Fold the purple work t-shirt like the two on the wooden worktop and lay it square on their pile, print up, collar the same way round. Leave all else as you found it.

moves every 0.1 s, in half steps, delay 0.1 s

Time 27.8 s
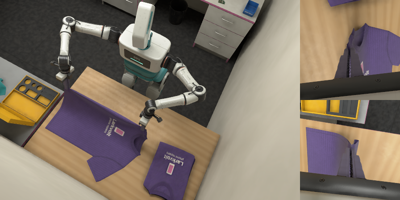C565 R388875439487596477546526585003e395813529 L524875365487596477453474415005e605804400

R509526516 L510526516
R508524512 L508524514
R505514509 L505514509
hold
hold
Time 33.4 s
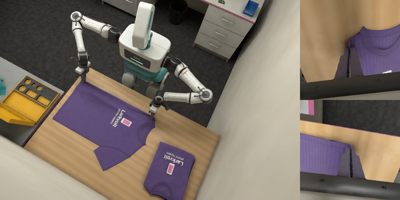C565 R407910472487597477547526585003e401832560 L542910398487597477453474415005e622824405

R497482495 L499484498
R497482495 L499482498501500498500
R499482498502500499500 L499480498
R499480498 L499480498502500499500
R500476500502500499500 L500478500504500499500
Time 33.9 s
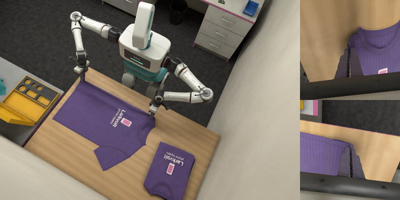C565 R406905472489597479547524585003e401832559 L542905397488597479453476415005e623822405

R500476500502500499500 L500476500
R501476502504500499500 L500476500503500497500
R501474504504500499500 L503474503
R502474508504500499500 L504474507503500497500
R505484511505500497500 L507484511505500497500
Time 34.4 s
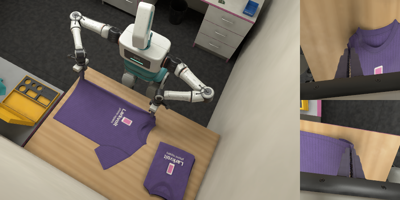C565 R406898472490598482547521586003e400831559 L542898398490598482453479414005e623820406

R508496512505500497500 L507496511505500497500
R508506514505500497500 L508508514505500497500
R512514520507500496500 L512514520507500496500
R512518522507500496500 L512518522507498496500
R509520518506500498500 L509520518505500497500
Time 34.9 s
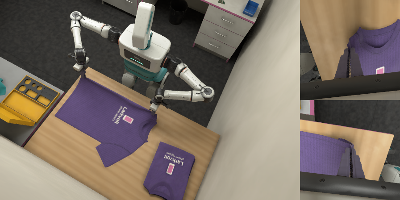C565 R409899476493599487548514587003e400831559 L545899402493599487452486413005e623820406

R506520515506500498500 L508518514503500497500
R506518513 L508518512504500499500
R505518511503500497500 L507520511504500499500
R507518511503500497500 L507520511503500497500
R505520509504500499500 L505518509503500497500
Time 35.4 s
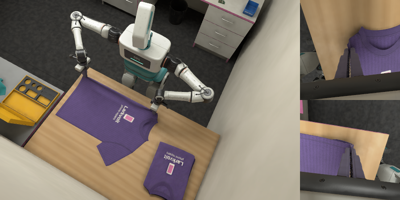C565 R411904480496600491548510587003e401831560 L547904406495599491452490413005e623822406

R504520507 L504518507504500499500e498498499
R503518505502500499500 L503518505
R502516506 L503516503
R502516506501500498500 L502516506502500499500
R503514503 L501514504
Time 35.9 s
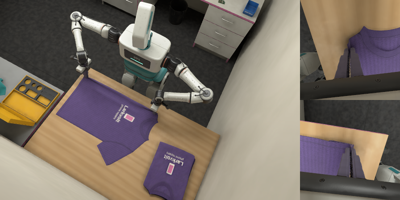C565 R412910482496600493548508587003e401832560 L548910408496600494452493412005e622823405

R501508502502500499500 L501508502
hold
hold
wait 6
R497494495498500501500 L498492494
R495484489 L495484489498500501500
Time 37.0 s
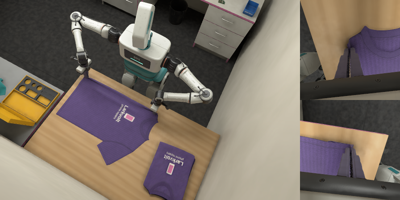C565 R412911482497600494548507588003e401832559 L548911408496600494452493412005e622823405

R492478486499500502500 L491478484496500501500
R489474482497500503500 L491474482496500501500
R488472478495500503500 L488472480496500501500
R487470476495500503500 L487470476495500503500
R487468475494500502500 L487470475495500503500
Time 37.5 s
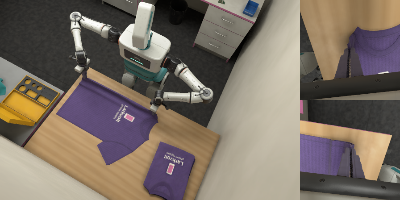C565 R410905478495599491548511587003e400831558 L545905404495599491452490413005e622821405

R484466473494500502500 L486468473495500503500
R484468471495500503500 L484468471492500502500
R483470469493500504500 L483468469492500502500
R483470469493500504500 L483470467493500504500
R483470467493500504500 L483472469495500503500
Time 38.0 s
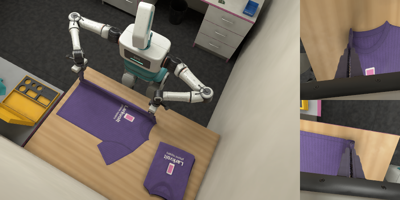C565 R406896470492599485547517587003e398829554 L541896396492599485453483413005e621818405

R483474469495500503500 L483474469495500503500e493484498
R482476472495500503500 L484476471493500504500
R484478473493500504500 L484478473493500504500
R487482475493500504500 L487480475495500503500
R487484476495500503500 L488484478496500501500
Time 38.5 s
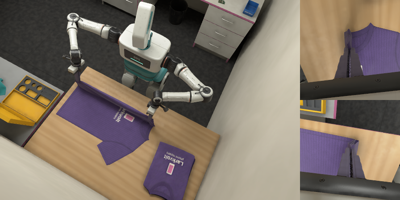C565 R401888462489597479547524585003e397826549 L536888387488597479453476415005e619815404

R489488482497500503500e499484490 L491488482496500501500
R493494489e499488496 L495494489
L499498496
hold
hold
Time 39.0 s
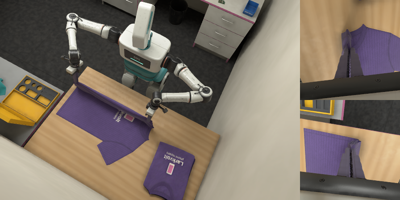C565 R399886458487597477546526585003e396824548 L535886384488597477454474415005e618815403

hold
hold
hold
hold
hold
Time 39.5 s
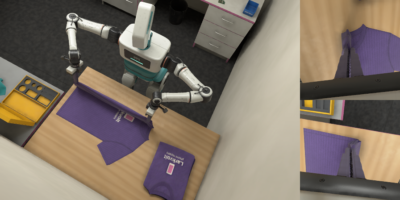C565 R399886458487597477546526585003e396824548 L535886384488597477454474415005e618815403

hold
R501504504498500501500 L501506504498500501500
R504510507 L503510505
R505514509496500501500 L504512507498500501500
R504514507 L505514509499500502500
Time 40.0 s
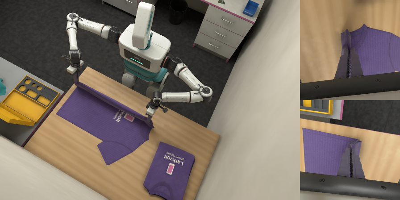C565 R400888460487596476546527584003e397825550 L535888385487596476454473416005e619815404

R505514509499500502500 L507514511499500502500
R505514511499500502500 L507514511498500501500
R508512512 L506514513498500501500
R506512513498500501500 L506512513
R506512513 L508510512
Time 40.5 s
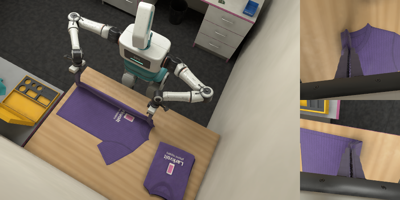C565 R401891462486596475546529584003e398827553 L537892388486596475454471416005e621817405

R508512514 L508510512
R508510514 L509510516
R509508516 L510510516
R509508518 L511508518
R512506520 L512506520
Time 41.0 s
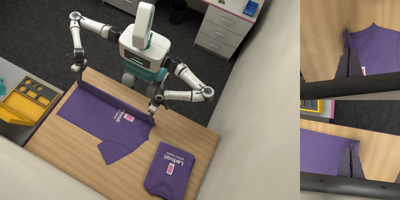C565 R404895467486596474546529584003e400830558 L539894393486596475454471416005e623820406

R510502520502500499500 L512504520501500498500
R510500520505500497500 L512502520503500497500
R512502520505500497500 L510502520505500497500
R512504520506500498500 L512502520505500497500e503494503
R512504520506500498500 L512504520505500497500
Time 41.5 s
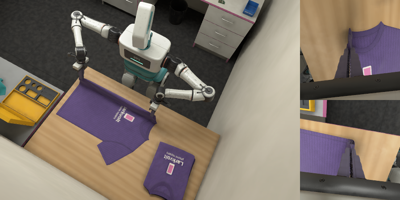C565 R406895472488597477546526585003e401832561 L542895398488597477454474415005e624820407

R510504520505500497500 L511504518506500498500
R506502513 L508502512504500499500
hold
hold
hold
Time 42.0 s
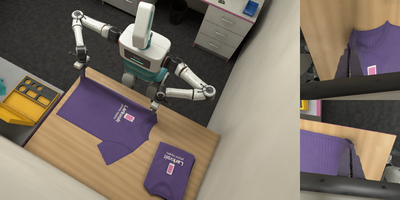C565 R408896475489597480546523586003e402832563 L544896401489597480453477415005e626820408

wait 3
L501500502
R504502507502502499500 L505504509501500498500
R509506516505502497500 L509506516505500497500
R512508520507500496500 L511508518507500496500
R512508520507498496500 L511508518507500496500
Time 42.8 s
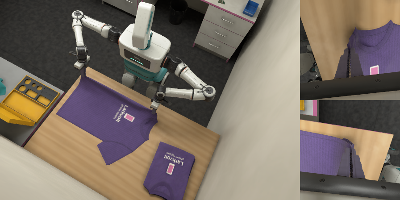C565 R410897478491598483547519586003e402833563 L545897404491598483453481414005e626820408

R509510518507500496500 L512510520507500496500
R509512518507500496500 L509512518507500496500
R509514518509500495500 L509514516509500495500
R509514516509500495500 L509514516509500495500
R508516514507500496500 L508516514507500496500
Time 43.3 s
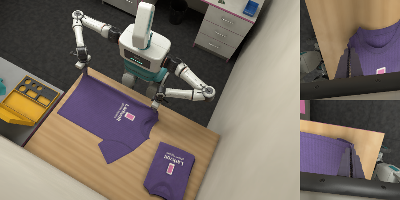C565 R412900483495599491548511587003e402833563 L548900408495599491452490413005e625821408

R508516512507500496500 L508516512505500497500
R506516513508500498500 L507516511505500497500
R505516511506500498500 L507516511507500496500
R505516509505500497500 L505514511505500497500
R505514509505500497500 L505514509505500497500
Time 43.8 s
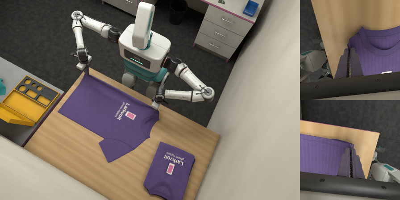C565 R414905486498600496548504588003e402832562 L550905412498600496452496412005e624822407

R505514509505500497500 L504516507
R504516507 L504516507504500499500
R504516507504500499500 L504516507504500499500
R504516507504500499500 L503516505503500497500
R502514506504500499500 L503514505503500497500e497496495
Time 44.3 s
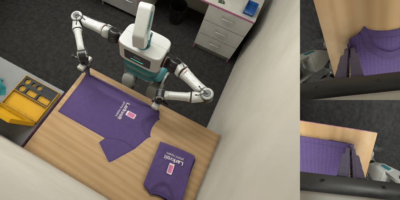C565 R415909488500600500548500588003e401832561 L551909413500600500452500412005e623824406

R501514504503500497500 L503512505e495494497
L502508501502500499500e502500499
hold
L500500500
R501502502
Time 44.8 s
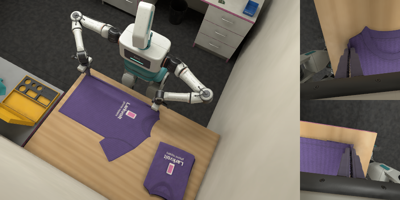C565 R415911488501600501548498588003e401832560 L551911414501600502452502412005e623823405

hold
hold
R500502500500500500511 L500500500500500500509
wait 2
R500500500
hold
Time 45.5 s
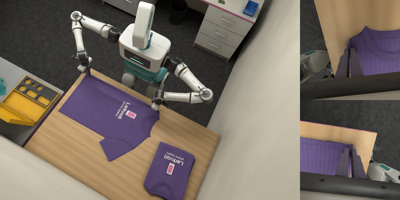C565 R415911488501600501548498588014e401832561 L551911414501600502452502412008e623823405

hold
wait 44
R500500500500500500514 L500500500500500500514
R501498504502500499500 L503498503502500499500
R504494507504500499524 L504494507504500499524
R505488509504500499500 L505488509503500497500
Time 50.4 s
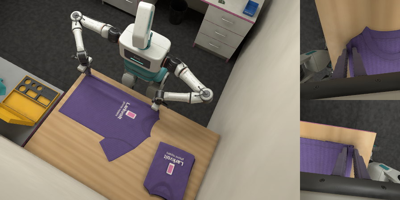C565 R416911489501600502548497588029e401832561 L552911415501600503452503412014e623823405

R505484509503500497508 L505484509503500497522
R503474505 L502474506
R500466500 L500466500
R500476500 L499476498
hold
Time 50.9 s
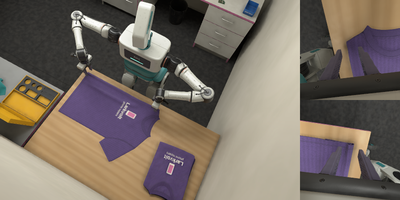C565 R416904490503600504548495588046e402832561 L552904416502600504452505412046e624822406

L500500500
R499500498
R499498496500500500504 L499498498500500500504
R492484486499500502500 L492484486498500501500
R483470469497500503500 L483470469497500503500
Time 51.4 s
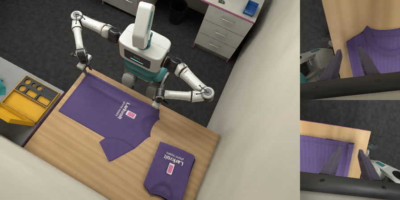C565 R416903490503600504548495588046e401831561 L552903415503600504452505412046e624821406

R476472457496500501500 L476472457495500503500
R472482452496500501500 L474482451
R471490448 L471490446498500501500e471482483
R470498444499500502500e483478446 L468498444498500501500
R467500439e484470440 L467500439
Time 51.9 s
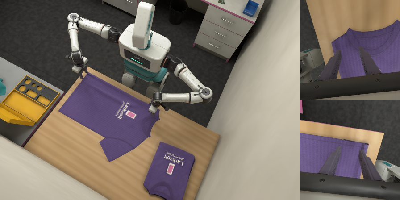C565 R409898477501600501548498588050e397828552 L545898403501600501452502412050e619818404

R464500435 L464502437
R463502433498500501500 L461502434
R463504431 L461502432
R460504430 L462504429498500501500
R462504429 L460506430
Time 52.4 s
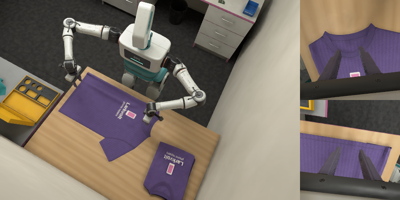C565 R398898457501600501548499588050e393821530 L534898383501600501452502412050e605816396

R463506431 L461506432e450494483
R463508431 L461508434
R463510433 L461508434497500503500
R464510437 L464510437
R468508442e511498443 L467510440
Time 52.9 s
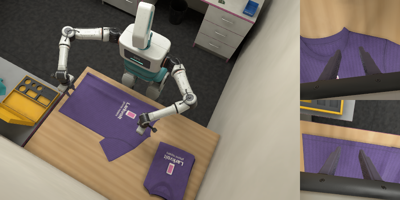C565 R388901438501600501548499588050e394821511 L523901364500600501452500412050e591817392

R471510448497500503500 L469510448
R482506465 L481506468
R493502489
L499498498
hold
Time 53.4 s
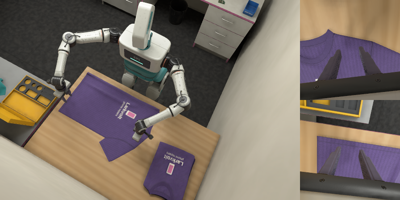C565 R384902431500600500548500588050e396821504 L519902357500600500452500412050e584819390

R500502500
R502510499 L499510498
R504520501 L501520498
R502526499 L501526498
R500528500 L499528498
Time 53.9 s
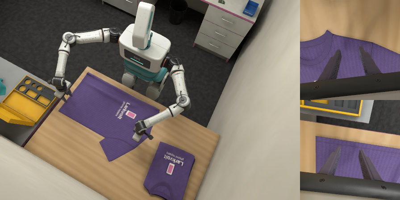C565 R384905431500600500548501588050e396822504 L519905356500600500452500412050e584820390

R500528500 L500528500
R500526500 L500526500
R500522500 L500522500
R500516500 L500516500
R500512500 L500512500
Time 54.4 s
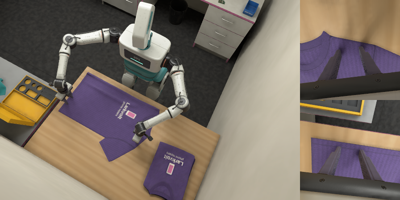C565 R384912431500600500548500588050e396825503 L519912356500600500452500412050e583824390

R500510500 L500510500
R500506500 L500506500
R500506500 L500504500
L500504500
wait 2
R500506500500500500493 L500504500500500500493
hold
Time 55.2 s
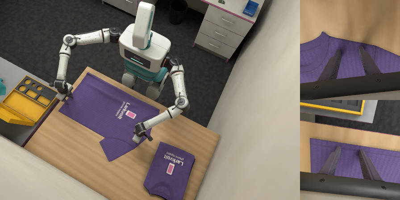C565 R384913431500600500548501588050e396826502 L519913356500600500452500412050e583824390

R500506500500500500493
L500504500500500500504
hold
hold
R500506500500500500494 L500504500499500498493
hold
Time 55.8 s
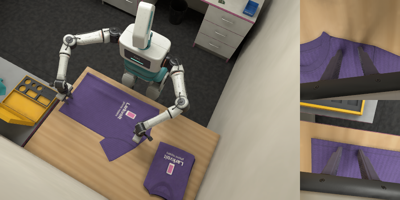C565 R384913431499600500548501588043e396826502 L519913356500600500452500412044e583824390

R500506500500500500494
L500504500502500499504
hold
L500504500500500500500
R500506500501500498493 L500504500500500500494
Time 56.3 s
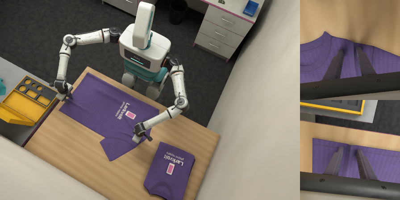C565 R384913431499600500548501588037e396826502 L519913356500600500452500412037e582824390

hold
R501506502500500500500
L500504500500500500504
hold
hold
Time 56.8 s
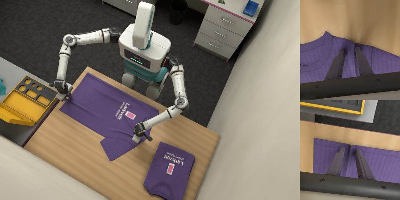C565 R384913431500600499548501588031e396826502 L519913356500600500452500412031e582824390

R500506500500500500494 L500504500500500500494
hold
hold
hold
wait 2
R499506502502500499494 L502504499500500500494
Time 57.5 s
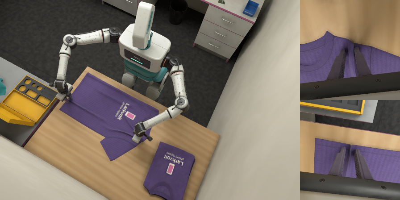C565 R385913430500600499548501588025e396826502 L519913356500600500452500412025e582824390

hold
hold
R498506501500500500494 L499504498500500500494
hold
hold
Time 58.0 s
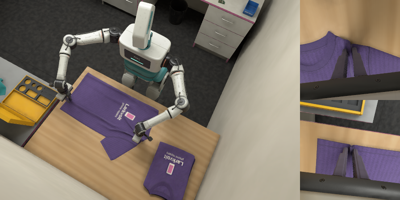C565 R384913430500600500548500588014e396826502 L519913356500600500452500412014e583824390

R501506502500500500494 L502504499500500500494
hold
hold
L502504499501500498495
hold
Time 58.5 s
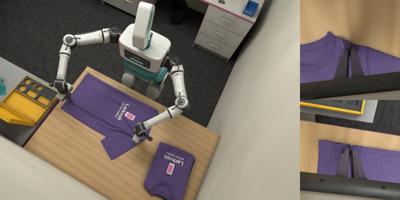C565 R384913430500600499548501588007e396826502 L519913356500600500452500412003e583824390

hold
L500504500500498500500
hold
L502504499500500500500
hold
hold
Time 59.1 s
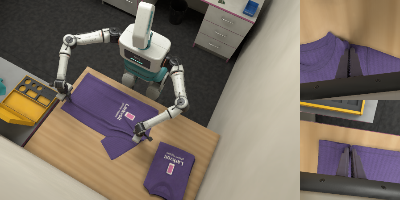C565 R384913431500600499548501588007e396826502 L519913356500600500452500412003e582824390

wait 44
R499506502502500499507
hold
hold
hold
R501506502500502500505
R501506504
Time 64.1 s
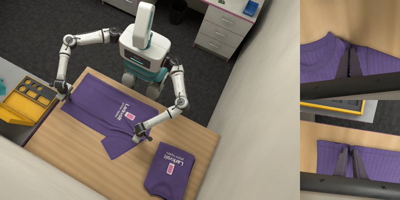C565 R384913431500600500548500588014e396826502 L519913356500600500452500412003e583824390

R502506508502500499505
R505506509
R505506509500500500505
R503506510
R502506508502500499500
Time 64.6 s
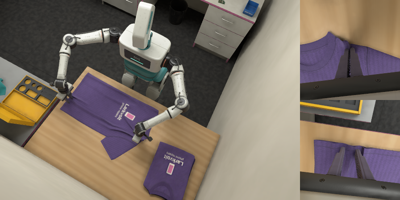C565 R385913432500600499548501588028e396825504 L519913356500600500452500412003e582824390

R504506507
R504506507
hold
hold
R501506504502500499496
